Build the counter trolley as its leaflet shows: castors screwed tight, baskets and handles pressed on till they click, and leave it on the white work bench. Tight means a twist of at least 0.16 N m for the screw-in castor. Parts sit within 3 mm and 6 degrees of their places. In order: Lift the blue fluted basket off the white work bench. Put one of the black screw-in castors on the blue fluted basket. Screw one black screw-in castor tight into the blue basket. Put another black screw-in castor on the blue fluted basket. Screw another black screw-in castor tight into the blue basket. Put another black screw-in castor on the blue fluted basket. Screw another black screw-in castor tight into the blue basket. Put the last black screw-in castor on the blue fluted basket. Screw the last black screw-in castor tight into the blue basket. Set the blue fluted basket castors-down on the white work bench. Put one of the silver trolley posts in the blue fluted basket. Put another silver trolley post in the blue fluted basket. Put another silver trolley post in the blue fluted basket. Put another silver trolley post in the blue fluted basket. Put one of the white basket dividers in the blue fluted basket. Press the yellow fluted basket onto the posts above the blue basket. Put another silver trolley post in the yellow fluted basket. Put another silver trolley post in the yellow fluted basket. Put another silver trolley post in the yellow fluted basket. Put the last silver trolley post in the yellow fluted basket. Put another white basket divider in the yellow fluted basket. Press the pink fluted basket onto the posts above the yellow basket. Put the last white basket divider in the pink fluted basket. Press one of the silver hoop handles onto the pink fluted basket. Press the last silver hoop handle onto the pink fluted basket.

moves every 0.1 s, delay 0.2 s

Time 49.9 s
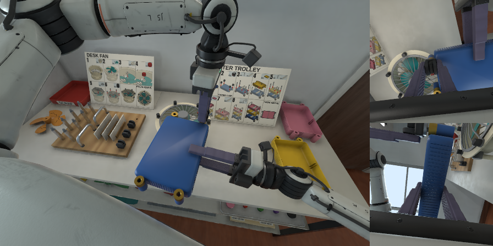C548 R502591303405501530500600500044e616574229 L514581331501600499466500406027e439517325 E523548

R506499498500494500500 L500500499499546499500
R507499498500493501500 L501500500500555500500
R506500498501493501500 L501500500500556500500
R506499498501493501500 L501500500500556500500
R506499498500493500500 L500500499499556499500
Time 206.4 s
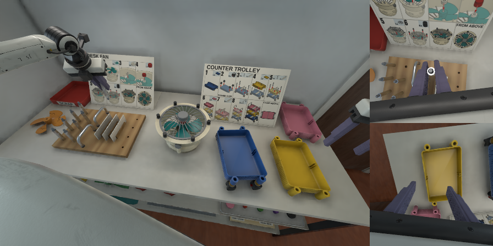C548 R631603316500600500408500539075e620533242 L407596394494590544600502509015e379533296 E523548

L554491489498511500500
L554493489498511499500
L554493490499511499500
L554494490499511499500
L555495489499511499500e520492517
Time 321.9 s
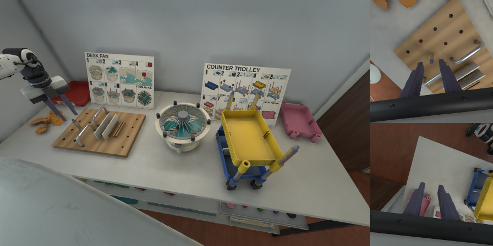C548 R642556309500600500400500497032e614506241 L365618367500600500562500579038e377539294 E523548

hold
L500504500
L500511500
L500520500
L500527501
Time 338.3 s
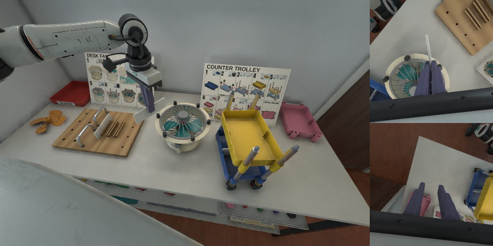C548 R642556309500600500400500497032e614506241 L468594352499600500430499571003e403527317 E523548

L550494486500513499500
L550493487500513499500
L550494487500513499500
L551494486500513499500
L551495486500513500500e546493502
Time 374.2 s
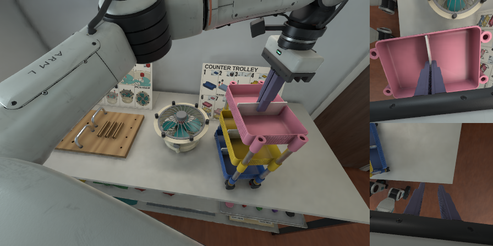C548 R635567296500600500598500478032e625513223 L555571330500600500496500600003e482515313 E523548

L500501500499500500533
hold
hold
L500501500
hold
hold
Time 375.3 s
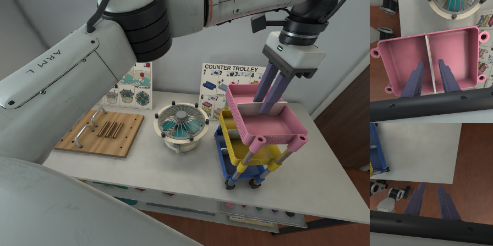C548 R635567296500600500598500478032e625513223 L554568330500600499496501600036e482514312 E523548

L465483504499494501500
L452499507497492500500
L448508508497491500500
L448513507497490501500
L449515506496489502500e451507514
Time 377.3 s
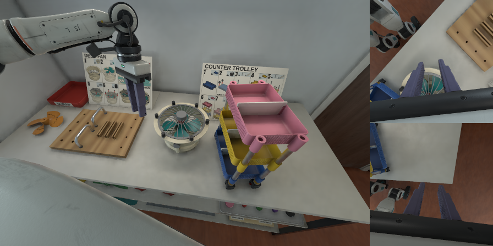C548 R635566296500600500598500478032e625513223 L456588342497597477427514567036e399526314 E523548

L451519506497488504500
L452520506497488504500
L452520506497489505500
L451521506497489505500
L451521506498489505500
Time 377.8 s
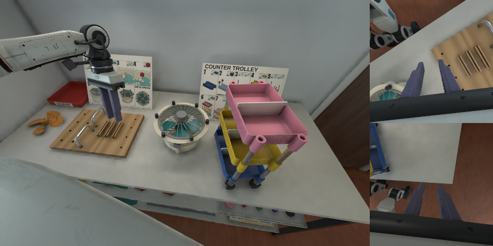C548 R635566296500600500598500478032e625513223 L429600345497595470413512547036e387532306 E523548

L452520507498490505500e496502494
L452520507498491504500e498501498
L452520507498491504500
L452520506498491505500
L453520507498492505500
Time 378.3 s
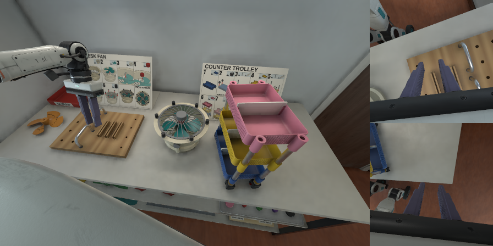C548 R635566296500600500598500478032e624513223 L402611348496593464404507528036e384534302 E523548

L456519507499493504500
L464515505499494503500
L475510504500496503500
L487506503
hold
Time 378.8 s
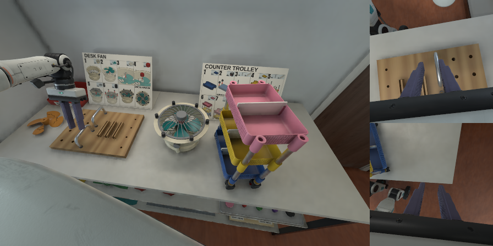C548 R635566296500600500598500478032e625513223 L378621351496591459401501514036e388539306 E523548

L500501501
hold
L500500500
L500502500
L500508500
L501515500
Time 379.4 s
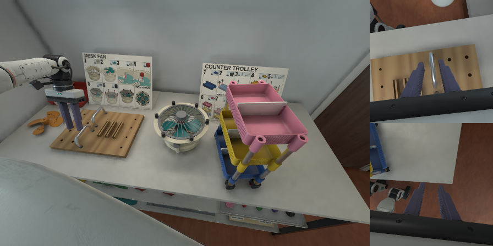C548 R635566296500600500598500478032e625513223 L376622352494591460401500513036e389540307 E523548

L501523500
L500523500
L499517500
L500510501500500500500
hold
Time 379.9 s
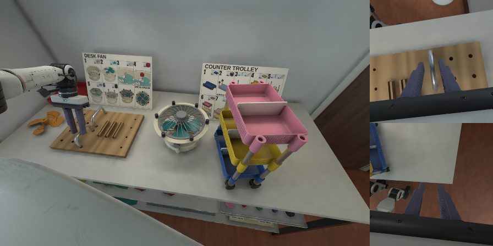C548 R635566296500600500598500478032e625513223 L376631351494591460401500513036e391544309 E523548

hold
hold
hold
L500500500500500500464
hold
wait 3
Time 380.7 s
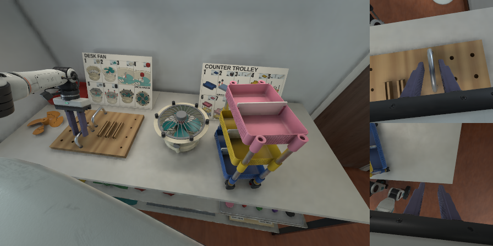C548 R635566296500600500598500478032e625513223 L376633352495591460401500513036e393545310 E523548

hold
L500499500
L500493500
L500483500
L504469500501497500500
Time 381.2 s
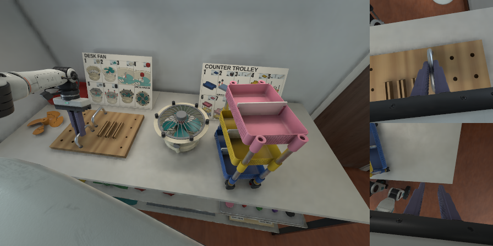C548 R635566296500600500598500478032e625513223 L376633352494591460401500513012e393545310 E523548

L510458500502493501500
L519454501502491501500
L528455501502490501500
L536459501502489501500
L540463502502488501500
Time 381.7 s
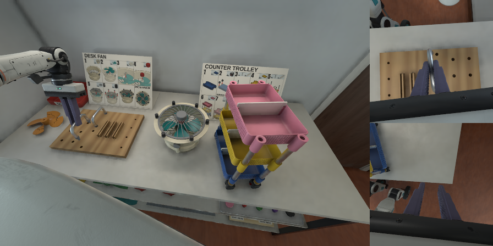C548 R635566296500600500598500478032e625513223 L383613352497593463400498503012e386537304 E523548

L543466502502487500500e501489500
L545469501502487500500e502490502
L547471501502487500500e504491503
L548473502502486500500
L549474502502486500500
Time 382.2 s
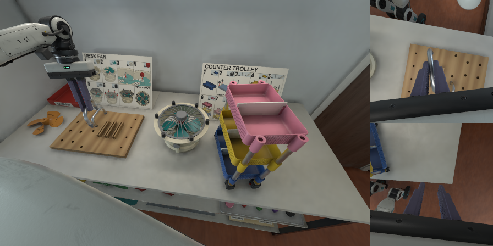C548 R635566296500600500598500478032e625513223 L406594353504595468402497479012e384531302 E523548

L550475502502485500500
L550477502502485500500
L550478503501485499500
L551478503501485499500
L552479502502485499500
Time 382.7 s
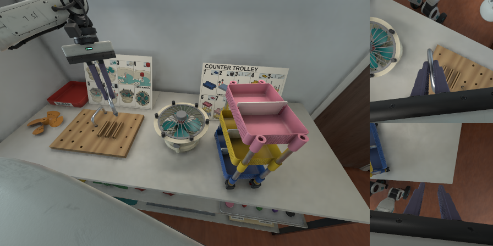C548 R635566296500600500598500478032e624513223 L433579354511596474412498453012e389527306 E523548

L552479502502484499500e518486511
L551480502501484499500
L551481502501485499500
L552481503501485498500
L553481503500484497500
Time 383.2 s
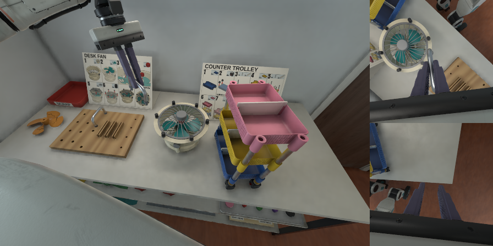C548 R635566296500600500598500478032e624513223 L462568356519596481429500429012e399520313 E523548

L552482502500484498500
L552482502500485498500
L553482502500486497500
L553482503500486497500
L552482503500486497500
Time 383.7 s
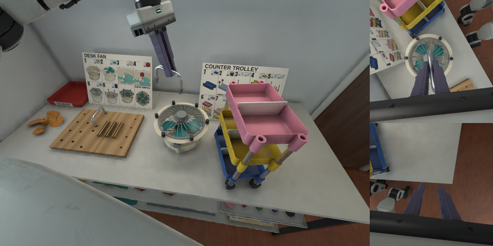C548 R635566296500600500598500478032e624513223 L491558357527595487453502412012e415514320 E523548

L553483502500486497500e536485502
L553484502500486497500
L553485502500487497500
L553486503499488497500
L553487503499488497500
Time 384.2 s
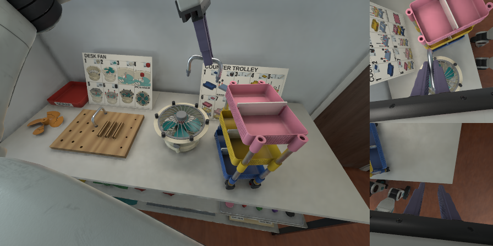C548 R635566296500600500598500478032e625513223 L521549358534594494478502403012e436507322 E523548

L554490502499488497500
L552494502500490497500
L547499502500491497500
L532506502500493498500
L517510502500496499500
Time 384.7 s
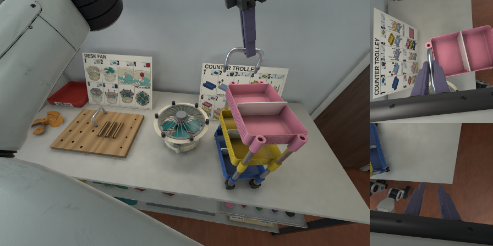C548 R635567296500600500598500478032e624513223 L550543359539592500499500400012e464504317 E523548

L506507502
hold
hold
hold
hold
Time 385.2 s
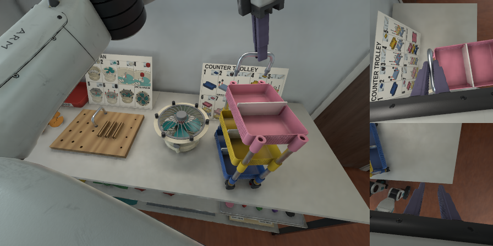C548 R635566296500600500598500478032e625513223 L557546360540592501504500400012e473506315 E523548

hold
hold
L499500500
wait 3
L500504500
L500509500500499499500
L500513500
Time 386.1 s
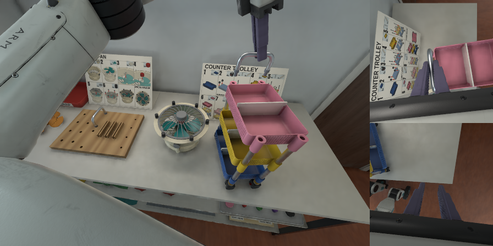C548 R635567296500600500598500478032e625513223 L556546360540592501504500400012e472506315 E523548

L500514499
L500512499
L500509500
L500507500
L500507500
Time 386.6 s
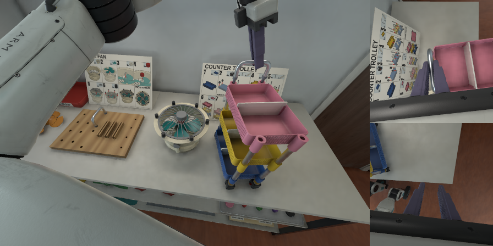C548 R635567296500600500598500478032e625513223 L556553360541591502505500400012e468509318 E523548

L500506500
L500505500
hold
hold
hold
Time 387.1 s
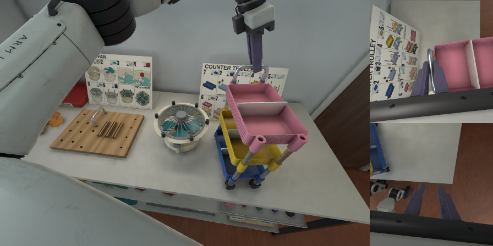C548 R635567296500600500598500478032e625513223 L556556360541591502505500400012e467510319 E523548

L500504500
L501505500
L501506500
L501507500
L501508500
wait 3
L501509500
hold
hold
L502510500
L502511500
hold
hold
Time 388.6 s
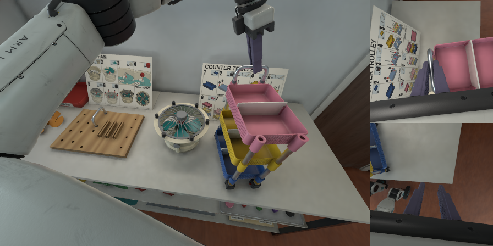C548 R635566296500600501598500478032e625513223 L557556360541591502505500400012e467510319 E523548

L501508501
L501507501
L500504500
L499501500
L499499500
L499497501
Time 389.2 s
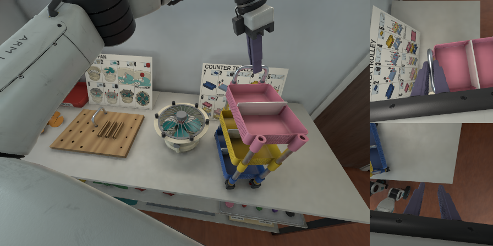C548 R635566296500600500598500478032e625513223 L557556360542591502505500400012e467510319 E523548

hold
hold
hold
L500498500
hold
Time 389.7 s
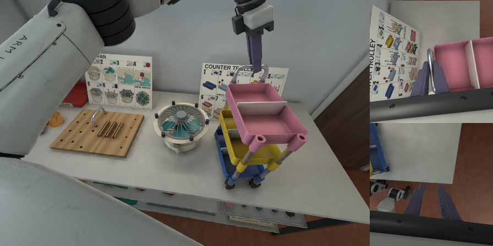C548 R635566296500600500598500478032e624513223 L556556360541591502505500400012e467510319 E523548

L499499500
L499500500
hold
hold
L500500500500500501525
hold
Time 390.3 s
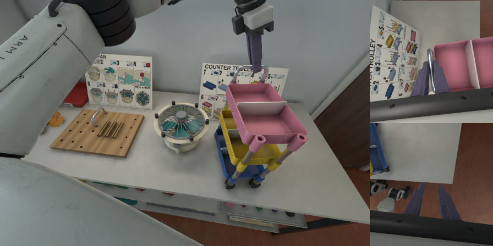C548 R635566296500600500598500478032e625513223 L556556360541591502505500400012e467510319 E523548

hold
hold
hold
L500501500
L500497500
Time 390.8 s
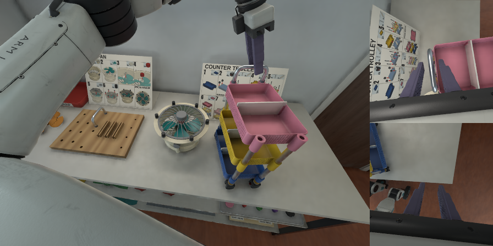C548 R635567296500600500598500478032e625513223 L556556360541591502505500400037e468510319 E523548

L500490500
L499477500
L497464500501501500500
L485467502502504501500
L465486505504507502500
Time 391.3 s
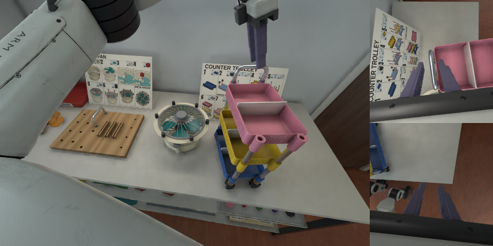C548 R635567296500600500598500478032e625513223 L556549360541591502505500400037e470508317 E523548

L451504509505509502500
L447514510505510503500
L449518508505511503500
L452520507505512504500
L451521508505512504500
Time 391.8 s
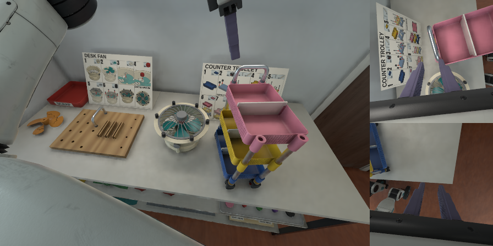C548 R635566296500600500598500478032e625513223 L534546364537593504489509401037e453504320 E523548

L451522508504512504500
L451523508504513504500e462509498
L451523508505514505500
L452523508506514505500
L452524508505514505500
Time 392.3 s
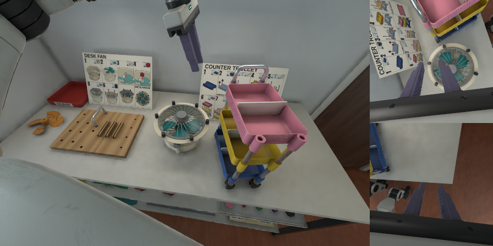C548 R635566296500600500598500478032e625513223 L507558368532595505465517408037e428510322 E523548

L452524508505514505500
L452524508505514505500
L452524507504515505500
L452524507504515505500
L452525508505515505500
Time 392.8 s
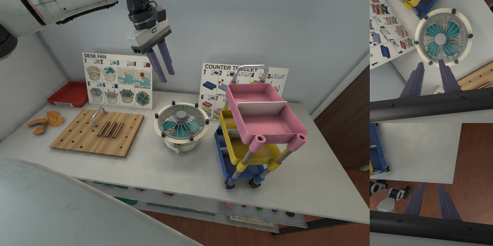C548 R635566296500600500598500478032e625513223 L480571373525596507440522423037e410517318 E523548

L453525508505515505500
L453525508504515505500
L452525508504515506500
L452525508504515506500e484507489
L453524508503515505500
